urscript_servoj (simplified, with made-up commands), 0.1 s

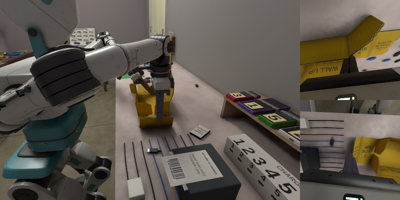R joints 120 29 -106 86 -64 92 -126, 485 -149 78, 0 -1 -100, 1 100 -1, 0. L joints 128 53 -124 131 66 -65 84, 495 213 20, 62 0 -78, 0 100 0, 2. Torso joints 247. Camera 404 -637 405, 8 89 -46, 99 -10 -1
right: servoj([2.1004, 0.5105, -1.8579, 1.5056, -1.1235, 1.6011, -2.1975])
right: rq_move(255)
left: servoj([2.2335, 0.9176, -2.1683, 2.2802, 1.1498, -1.1312, 1.4582])
left: rq_move(251)
set_torso([0.247])

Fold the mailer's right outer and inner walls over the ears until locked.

right: servoj([2.0878, 0.5107, -1.8588, 1.5129, -1.1258, 1.5799, -2.2000])
right: rq_move(254)
left: servoj([2.2192, 0.9125, -2.1753, 2.2596, 1.1806, -1.1106, 1.4219])
left: rq_move(255)
set_torso([0.246])
